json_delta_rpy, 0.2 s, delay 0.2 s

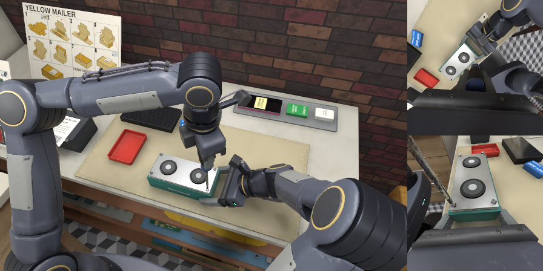R 411 -36 826, -4 81 -58, 100 4 0, 90. L 378 -44 1027, 0 0 -100, -72 -69 0, 29. Base. Camera 69 -184 1542, 56 25 -79, 37 -93 -4

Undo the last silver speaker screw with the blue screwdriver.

{"right": {"grip": 0.73}, "left": {"position": {"x": -0.1, "y": 0.0, "z": -3.2}, "rotation": {"roll": 0.1, "pitch": 0.0, "yaw": -0.3}, "grip": 0.00}}
